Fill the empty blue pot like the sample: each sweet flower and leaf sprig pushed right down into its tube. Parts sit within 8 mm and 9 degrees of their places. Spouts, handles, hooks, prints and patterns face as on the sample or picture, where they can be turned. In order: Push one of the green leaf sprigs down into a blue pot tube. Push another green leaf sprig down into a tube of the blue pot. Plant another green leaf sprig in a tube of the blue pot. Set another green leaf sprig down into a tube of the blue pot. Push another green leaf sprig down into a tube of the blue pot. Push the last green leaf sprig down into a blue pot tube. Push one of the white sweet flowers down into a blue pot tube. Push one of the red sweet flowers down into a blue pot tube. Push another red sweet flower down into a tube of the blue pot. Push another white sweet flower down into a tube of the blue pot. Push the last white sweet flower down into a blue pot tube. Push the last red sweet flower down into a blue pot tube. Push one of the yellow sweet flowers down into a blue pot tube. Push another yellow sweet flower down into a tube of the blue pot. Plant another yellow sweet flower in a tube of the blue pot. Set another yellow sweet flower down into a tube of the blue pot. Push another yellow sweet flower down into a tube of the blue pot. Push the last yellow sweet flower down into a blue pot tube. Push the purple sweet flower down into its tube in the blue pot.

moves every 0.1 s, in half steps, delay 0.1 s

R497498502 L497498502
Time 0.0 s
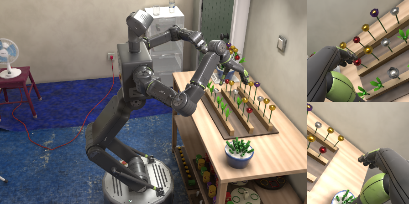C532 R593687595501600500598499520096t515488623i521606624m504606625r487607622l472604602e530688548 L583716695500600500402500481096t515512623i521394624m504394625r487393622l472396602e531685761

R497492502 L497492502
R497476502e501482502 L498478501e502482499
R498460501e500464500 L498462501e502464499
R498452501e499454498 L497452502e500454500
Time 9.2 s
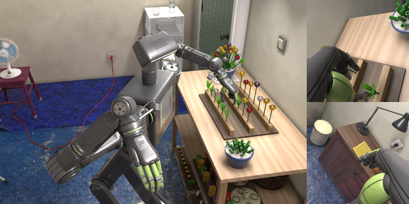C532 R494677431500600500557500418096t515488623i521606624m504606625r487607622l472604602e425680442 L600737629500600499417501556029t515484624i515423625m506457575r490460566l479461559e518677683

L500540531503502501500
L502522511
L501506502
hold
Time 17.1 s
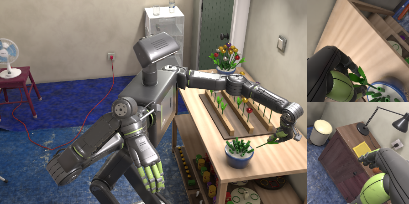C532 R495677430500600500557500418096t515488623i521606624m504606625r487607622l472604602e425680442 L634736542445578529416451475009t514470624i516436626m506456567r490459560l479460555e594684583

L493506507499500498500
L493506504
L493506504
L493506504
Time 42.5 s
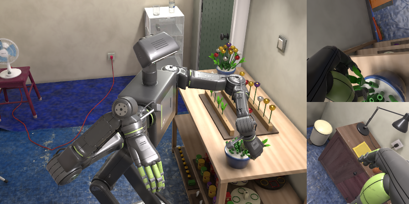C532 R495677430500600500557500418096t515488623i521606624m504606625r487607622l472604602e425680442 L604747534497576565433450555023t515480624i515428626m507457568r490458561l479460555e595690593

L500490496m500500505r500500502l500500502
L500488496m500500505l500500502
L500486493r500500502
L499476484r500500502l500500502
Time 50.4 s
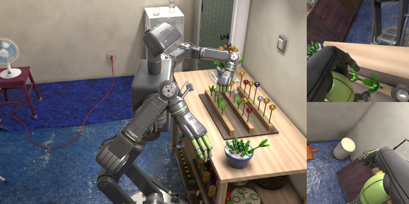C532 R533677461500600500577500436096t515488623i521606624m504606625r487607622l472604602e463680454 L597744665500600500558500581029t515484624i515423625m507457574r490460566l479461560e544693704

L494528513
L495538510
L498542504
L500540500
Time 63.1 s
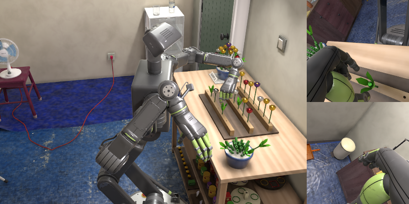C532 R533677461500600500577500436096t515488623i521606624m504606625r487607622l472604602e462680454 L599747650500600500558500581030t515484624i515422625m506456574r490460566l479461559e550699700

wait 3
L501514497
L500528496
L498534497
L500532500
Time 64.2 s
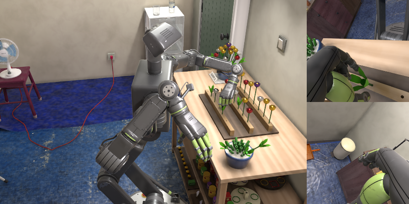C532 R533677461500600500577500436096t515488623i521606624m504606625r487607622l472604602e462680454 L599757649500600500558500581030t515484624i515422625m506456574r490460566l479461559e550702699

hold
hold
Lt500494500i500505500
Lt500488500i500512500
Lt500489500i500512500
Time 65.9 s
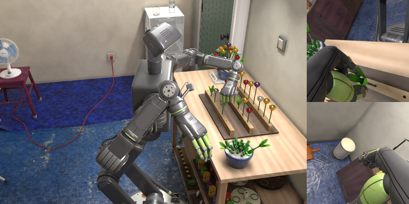C532 R533677461500600500577500436096t515488623i521606624m504606625r487607622l472604602e462680454 L599750649500600500558500581010t515471624i516437625m507456568r490460560l479461554e550701699

L500418462483506499500
L502436438471510499500
L504456422466510498500t501493498m500500499r500499499l500499499
L504472415465510496500
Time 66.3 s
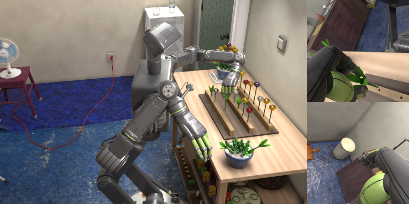C532 R532677461500600500577500436096t515488623i521606624m504606625r487607622l472604602e462680454 L599733638501599484563512577010t515471624i516437625m507456565r490459558l479460553e552697698

L502484412465512496500
L502492412466512495500
L504502411465510493500e523528472
L504510411464510492500e521532469
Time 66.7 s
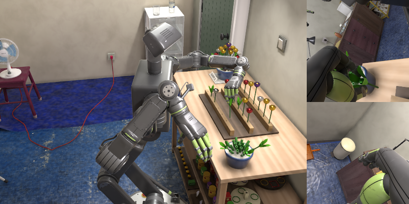C532 R533677461500600500577500436096t515488623i521606624m504606625r487607622l472604602e462680454 L600730618502591459570528566009t515471624i516437625m507456565r490459558l478459552e558703693

L502522412465510493500e518540465
L501532417468508494500
L502534438478504495500
L501528460488502496500
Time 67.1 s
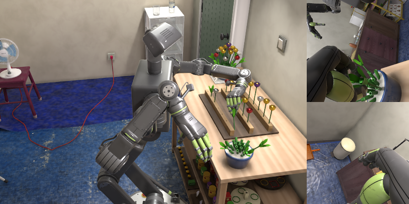C532 R533677461500600500577500436096t515488623i521606624m504606625r487607622l472604602e462680454 L601736597503578437576540552009t515471624i516437625m507456565r490459558l478459552e563713683

L500516481
hold
hold
hold
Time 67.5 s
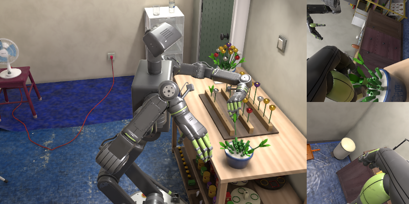C532 R533677461500600500577500436096t515488623i521606624m504606625r487607622l472604602e462680454 L601738594503577436576540551009t515470624i516437625m507456565r490459558l478459552e563715682

hold
hold
hold
L498498504
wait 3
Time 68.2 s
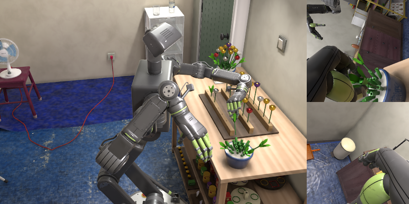C532 R533677461500600500577500436096t515488623i521606624m504606625r487607622l472604602e462680454 L601738594503577436576540551009t515470624i516437625m507456565r490459558l478459552e563715682

L500498496498500501500
L499498491
L499500494498500501500
L499502498
L499502498
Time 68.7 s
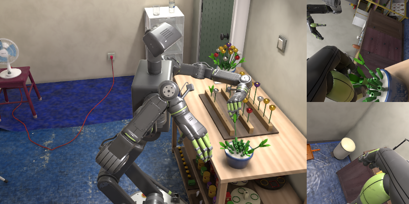C532 R533677461500600500577500436096t515488623i521606624m504606625r487607622l472604602e462680454 L601738593503576435576541551009t515470624i516437625m507456565r490459558l478459552e564715681

L499504498
L500506496
L500506496
L499504498
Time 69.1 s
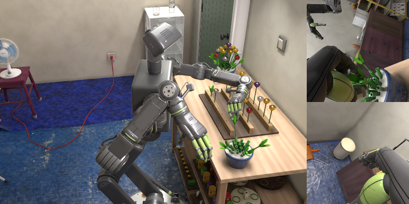C532 R533677461500600500577500436096t515488623i521606624m504606625r487607622l472604602e462680454 L601739592503576435576541551009t515470624i516437625m507456565r490459558l478459552e564716680

hold
hold
hold
L498504497
L499508491
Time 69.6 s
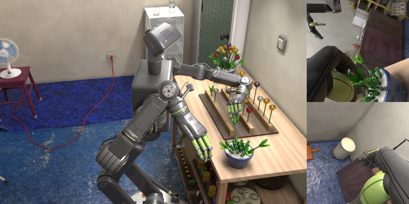C532 R533677461500600500577500436096t515488623i521606624m504606625r487607622l472604602e462680454 L601740591503576435576541551009t515470624i516438625m507456565r490459558l478459552e564717680

L499516487
L499522484
L498524482
L500524481r499499500
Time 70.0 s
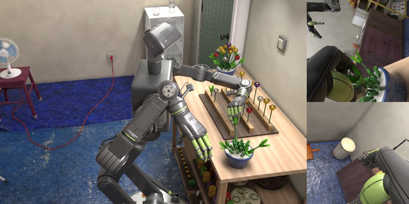C532 R533677461500600500577500436096t515488623i521606624m504606625r487607622l472604602e462680454 L601744588503576435576541551006t515469623i516439625m507456565r490459557l478459552e565719677

L502526480
L500524481
L499516487
L500508496
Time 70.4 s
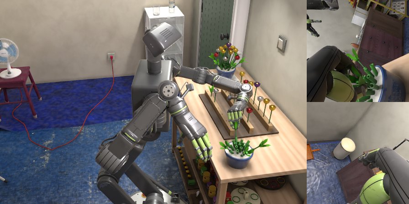C532 R532677461500600500577500436096t515488623i521606624m504606625r487607622l472604602e462680454 L601748584503576435576541551007t516469623i516439625m507456565r490458557l478459552e565721675

Lt500495499
hold
Lt500497499i500503499
L500504500t500499500i500501500
L499502503t500501500i500499500
L499500503t500503500i500497500
L499498503t500505500i500495500
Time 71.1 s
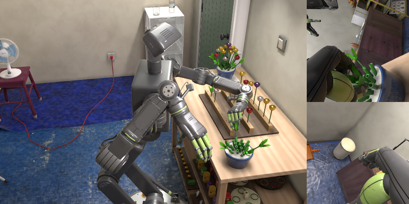C532 R532677461500600500577500436096t515488623i521606624m504606625r487607622l472604602e462680454 L601748584503576435576541551008t516470624i516439625m507456565r490458557l478459552e565721675

L500494504t500513500i500485500m500501505r500502503l500501503
L499492506t500511501m500501506r501503504
L500492507m499500507r500501506
L498492508i499497500m499500505l500500502
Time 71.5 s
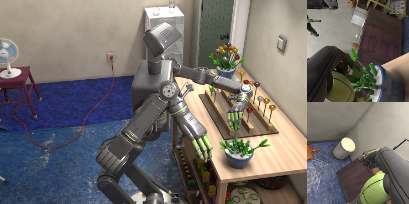C532 R533677461500600500577500436096t515488623i521606624m504606625r487607622l472604602e462680454 L601748585503576435576541551025t516481624i516426625m507457569r490460560l478460554e565721675

L499490510r500499503e501490509
L498486513m500500502r500500502l500500502
L498472523r500500502
L499458536l501500502
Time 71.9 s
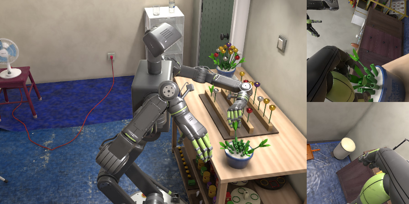C532 R533677461500600500577500436096t515488623i521606624m504606625r487607622l472604602e463680454 L601746587503576435576541551029t515483624i515423625m506457574r490460565l478460556e565719677

L501448551503494505500
L501442558506486513500
L504452556509478518500l500501501
L509464549513474520500e479466539
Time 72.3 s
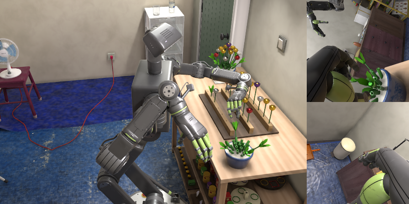C532 R533677461500600500577500436096t515488623i521606624m504606625r487607622l472604602e463680454 L601735596503578437571543556029t515483625i515423625m506457574r490460566l479460558e562714684

L509474546513472520500
L512476546513472520500
L513480548512472519500
L513482548512472519500
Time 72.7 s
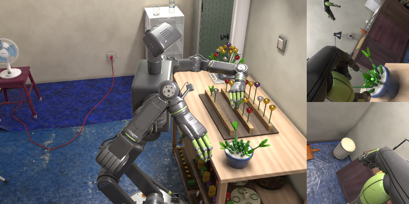C532 R533677461500600500577500436096t515488623i521606624m504606625r487607622l472604602e463680454 L604729607502584445551546573029t515483625i515423625m506457574r490460566l478461559e557707692

L515484547513470518500
L516486549514470515500
L516488549514470515500
L516490549512470516500
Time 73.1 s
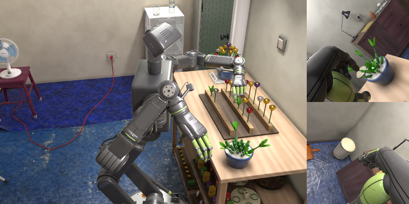C532 R533677461500600500577500436096t515488623i521606624m504606625r487607622l472604602e463680454 L607726618502589454527544586029t515483625i515423625m506457574r490460566l478461559e552702697

L518494548511470514500e479472520
L519496550513468513500e477476519
L518498548515468512500e477482516
L518500548514468510500e481482514
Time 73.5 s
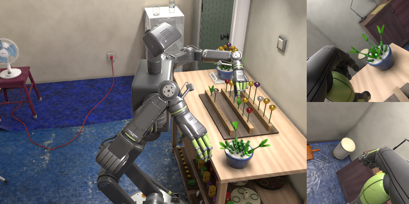C532 R533677461500600500577500436096t515488623i521606624m504606625r487607622l472604602e462680454 L611725629501593463501537593029t515483625i515423625m506457574r490460566l478461559e547697702

L519500547512468509500
L519504547512468509500
L519508547514468510500
L519510547512468509500
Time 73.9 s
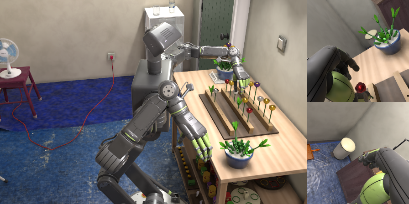C532 R532677461500600500577500436096t515488623i521606624m504606625r487607622l472604602e462680454 L616726641501597474472525592029t515483625i515423625m506457574r490460566l478461559e542693705

L518512545513468506500
L517516543513468506500
L519520542513466506500
L520522540515466505500
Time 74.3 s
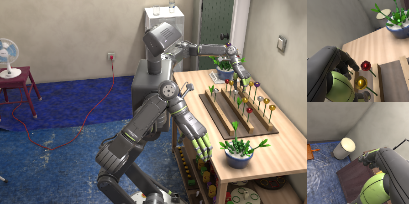C532 R533677462500600500577500436096t515488623i521606624m504606625r487607622l472604602e462680454 L620729650501598482451516586029t515483625i515423625m506457574r490460566l478461559e540692706

L516528537514468503500
L514534534514468503500
L512542528514466503500
L511548521513468502500
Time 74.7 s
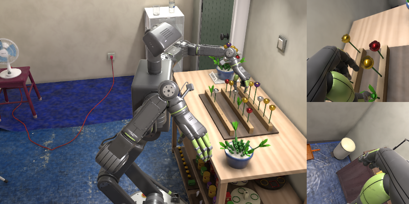C532 R533677462500600500577500436096t515488623i521606624m504606625r487607622l472604602e462680454 L624736659500600493430505572029t515483625i515423625m506457574r490460566l478461559e538691707

L507548515509478499500
L503544508506488499500
L499526503
hold
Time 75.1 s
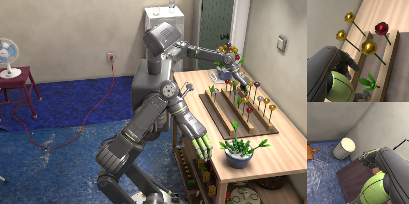C532 R532677462500600500577500436096t515488623i521606624m504606625r487607622l472604602e462680454 L625746663500600500419500558029t515483625i515423625m506457574r490460566l478461559e537693707

L500498500
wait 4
L501498497
hold
hold
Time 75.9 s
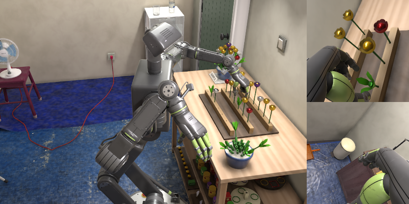C532 R532677462500600500577500436096t515488623i521606624m504606625r487607622l472604602e462680454 L626747662500600500419500558029t515483625i515423625m506457574r490460566l478461559e537693707

hold
L500512500
L500526500
L500534500
L500534500
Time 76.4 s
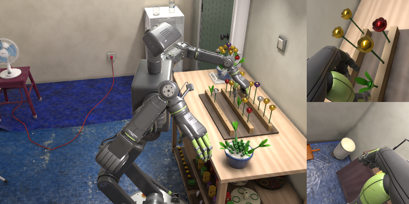C532 R532677461500600500577500436096t515488623i521606624m504606625r487607622l472604602e462680454 L626750662500600500419500558029t515483625i515423625m506457574r490460566l478461559e538694707

L498530501e502502499
L498526501e502502499
L500514500e500500500
hold
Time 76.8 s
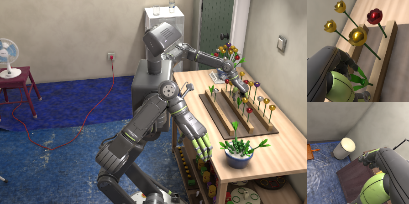C532 R533677462500600500577500436096t515488623i521606624m504606625r487607622l472604602e462680454 L626757662500600500419500558029t515483625i515423625m506457574r490460566l478461559e538695706

hold
Lt499494500i500505501
Lt499488500i500511501
Lt499488500i500512500
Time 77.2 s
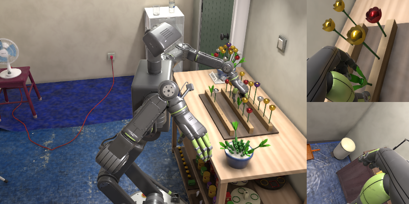C532 R532677462500600500577500436096t515488623i521606624m504606625r487607622l472604602e462680454 L626758662500600500419500558027t515482625i515423625m506457574r490460566l478461559e539695706

Lt500489500i501514500
Lt500499499i500504499
Lt501495498i501507498m500500498r500500498l501500499
Lm500500497r500500497l501500497
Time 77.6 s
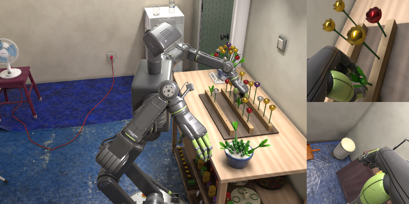C532 R533677462500600500577500436096t515488623i521606624m504606625r487607622l472604602e462680454 L626758662500600500419500558011t514472625i515435626m506457574r490460566l478461559e539695706

L500498500t501492499i501506499m500500497
L500492500t501493499m500500497r500500497l501500497
L500472500i501506499m500500497r500500497
L500448500i501507498m500500497l500499498
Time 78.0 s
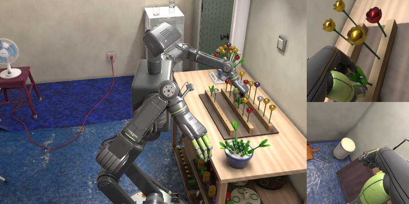C532 R533677462500600500577500436096t515488623i521606624m504606625r487607622l472604602e462680454 L626756662500600500419500558010t515471624i516436626m506456570r490460562l479461556e538694707

L500422500m500500497r500500497l500499498
L501402502499498503500m500500497
L504394502495496508500t500493498m500500497r500499498l500499498
L507394503493494511500
